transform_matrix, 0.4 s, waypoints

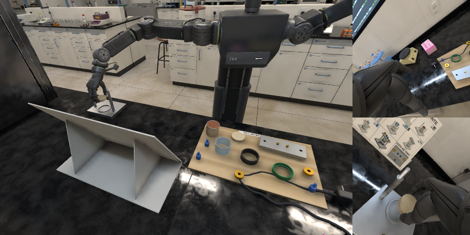R 273 -706 989, 0 0 -100, 96 -28 0, 46, tips 12 8 104, 20 65 106, 5 67 105, -9 36 47, -18 35 43. L 443 290 1239, 0 0 -100, -100 0 0, 81, tips 13 10 103, 18 -89 104, 3 -90 105, -11 -90 102, -24 -88 86. Base. Camera 993 -233 1424, -79 -11 -60, -11 99 -5
right matrix: 0.283 0.959 -0.002 0.273 0.959 -0.283 0.002 -0.706 0.002 -0.003 -1.000 0.989; gripper: 0.046; thumb: 0.012 0.008 0.104; index: 0.020 0.065 0.106; middle: 0.005 0.067 0.105; ring: -0.009 0.036 0.047; little: -0.018 0.035 0.043
left matrix: 0.001 -1.000 -0.002 0.443 -1.000 -0.001 0.000 0.290 0.000 0.002 -1.000 1.239; gripper: 0.081; thumb: 0.013 0.010 0.103; index: 0.018 -0.089 0.104; middle: 0.003 -0.090 0.105; ring: -0.011 -0.090 0.102; little: -0.024 -0.088 0.086
base: 0.000 0.000 0.000

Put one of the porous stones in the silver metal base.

right matrix: 0.283 0.959 -0.003 0.273 0.959 -0.283 -0.001 -0.706 -0.002 -0.003 -1.000 0.953; gripper: 0.031; thumb: 0.014 0.028 0.102; index: 0.019 0.056 0.104; middle: 0.005 0.057 0.103
left matrix: 0.001 -1.000 -0.001 0.443 -1.000 -0.001 -0.001 0.290 0.001 0.001 -1.000 1.239
